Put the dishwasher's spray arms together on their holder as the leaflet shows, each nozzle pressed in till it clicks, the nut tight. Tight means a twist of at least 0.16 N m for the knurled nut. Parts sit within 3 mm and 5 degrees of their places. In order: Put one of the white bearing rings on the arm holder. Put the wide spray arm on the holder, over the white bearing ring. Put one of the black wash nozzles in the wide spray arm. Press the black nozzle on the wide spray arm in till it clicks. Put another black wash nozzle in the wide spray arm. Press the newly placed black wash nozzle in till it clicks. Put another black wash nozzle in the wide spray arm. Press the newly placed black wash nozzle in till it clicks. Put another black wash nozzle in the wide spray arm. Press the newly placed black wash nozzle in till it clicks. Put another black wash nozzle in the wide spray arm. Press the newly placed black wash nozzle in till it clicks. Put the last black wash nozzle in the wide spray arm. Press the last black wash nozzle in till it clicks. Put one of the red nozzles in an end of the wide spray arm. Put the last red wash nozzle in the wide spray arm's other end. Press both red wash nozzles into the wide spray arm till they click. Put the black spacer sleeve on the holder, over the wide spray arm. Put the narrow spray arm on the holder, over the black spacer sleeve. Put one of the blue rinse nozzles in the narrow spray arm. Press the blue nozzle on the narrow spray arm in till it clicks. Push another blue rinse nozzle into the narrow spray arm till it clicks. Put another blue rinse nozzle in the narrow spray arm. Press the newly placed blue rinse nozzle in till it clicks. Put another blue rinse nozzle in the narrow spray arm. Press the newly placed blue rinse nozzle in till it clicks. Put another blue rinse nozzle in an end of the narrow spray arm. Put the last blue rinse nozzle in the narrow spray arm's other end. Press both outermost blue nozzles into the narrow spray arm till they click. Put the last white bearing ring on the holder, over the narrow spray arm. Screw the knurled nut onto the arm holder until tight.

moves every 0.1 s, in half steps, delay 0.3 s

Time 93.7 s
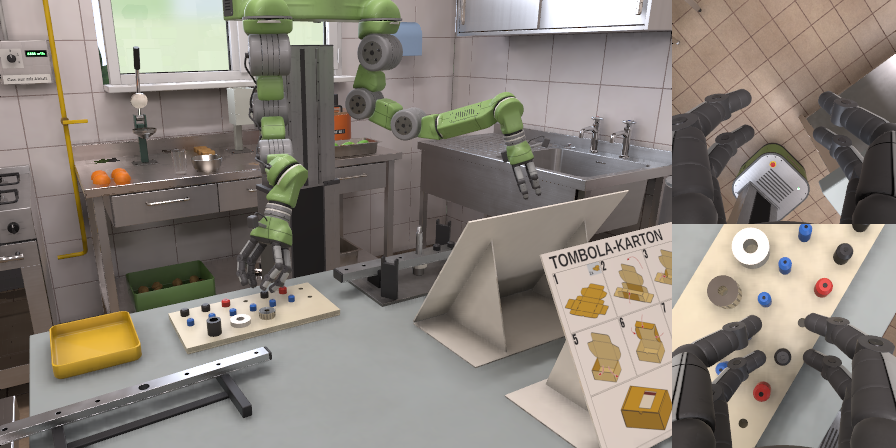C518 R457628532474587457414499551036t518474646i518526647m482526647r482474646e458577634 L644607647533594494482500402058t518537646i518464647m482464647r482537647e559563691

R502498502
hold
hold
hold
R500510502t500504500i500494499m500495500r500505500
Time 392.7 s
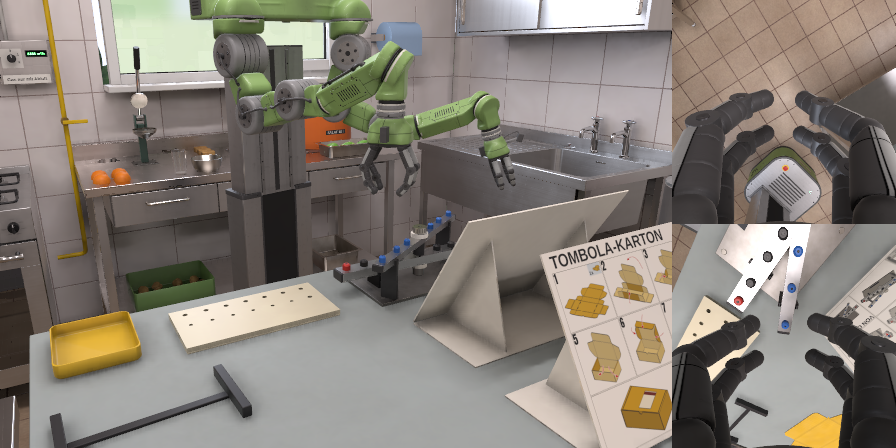C518 R529576538500600500593500462040t518472647i518528647m482528647r482472647e478534593 L635608674533594496491499400018t518517646i518483647m482483647r482517647e540565694

hold
hold
hold
hold
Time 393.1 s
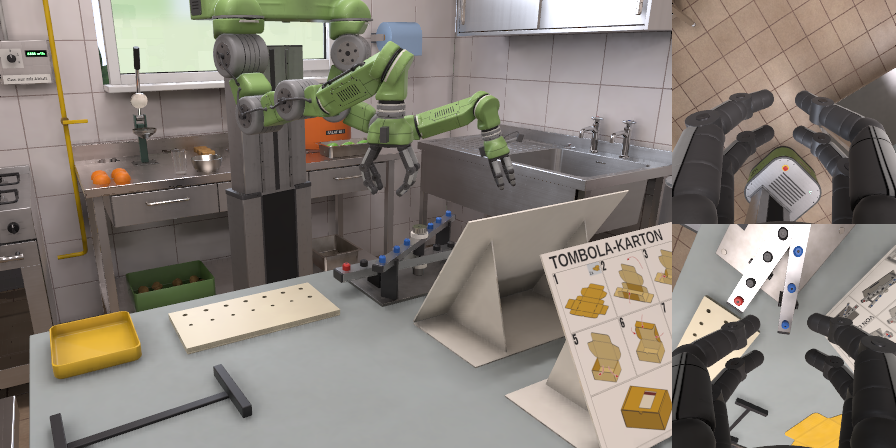C518 R529576538500600500593500462040t518472647i518528647m482528647r482472647e478534593 L635608674533594496491499400018t518517646i518483647m482483647r482517647e540565694

done
